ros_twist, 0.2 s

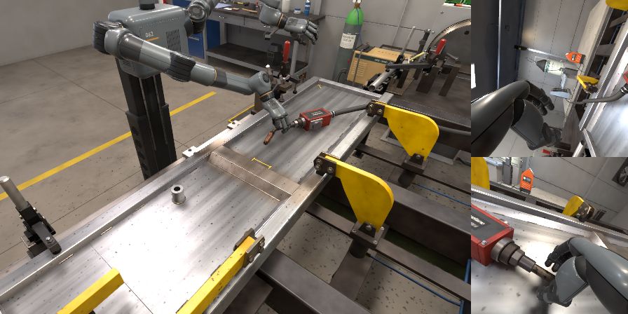R 615 210 128, 11 22 -97, 91 -41 1, 40, tips 17 19 124, 26 75 125, 6 75 125, -13 40 67. L 544 500 419, 40 61 -68, -90 14 -41, 38, tips 17 -20 124, 26 -74 125, 6 -74 124, -15 -75 121. Camera 1117 -732 787, -49 60 -63, 77 64 1

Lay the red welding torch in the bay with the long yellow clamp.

right_twist: {linear: {x: 0.003, y: 0.001, z: -0.042}, angular: {x: 0.00, y: 0.00, z: 0.00}}
right_gripper: {position: 0.040}
right_thumb: {thumb_x: 0.000, thumb_y: 0.000, thumb_z: 0.000}
right_index: {index_x: 0.000, index_y: 0.000, index_z: 0.000}
right_middle: {middle_x: 0.000, middle_y: 0.000, middle_z: 0.000}
right_ring: {ring_x: 0.000, ring_y: 0.000, ring_z: 0.000}
left_twist: {linear: {x: 0.000, y: 0.000, z: 0.000}, angular: {x: 0.00, y: 0.00, z: 0.00}}
left_gripper: {position: 0.038}
left_thumb: {thumb_x: 0.000, thumb_y: 0.000, thumb_z: 0.000}
left_index: {index_x: 0.000, index_y: 0.000, index_z: 0.000}
left_middle: {middle_x: 0.000, middle_y: 0.000, middle_z: 0.000}
left_ring: {ring_x: 0.000, ring_y: 0.000, ring_z: 0.000}
